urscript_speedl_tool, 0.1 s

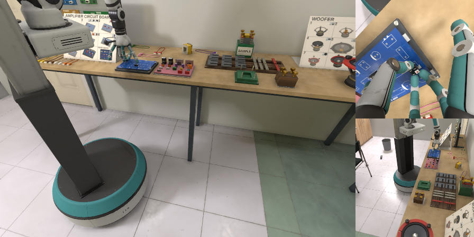R -343 413 1127, 0 100 0, 24 0 97, 19, tips 0 -17 146, 98 -32 140, 10 14 147, -10 14 146, -98 -32 141. Base. Camera 1239, 0 63 78, 100 1 0

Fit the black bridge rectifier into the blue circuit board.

speedl(in_tool([-0.002, 0.002, 0.011, -0.02, -0.03, -0.08]), a=5)
rq_move(249)
set_thumb([0.000, 0.000, 0.000])
set_index([0.000, 0.000, 0.000])
set_middle([0.000, 0.000, 0.000])
set_ring([0.000, 0.000, 0.000])
set_little([0.000, 0.000, 0.000])
set_base([0.000, 0.000, 0.00])
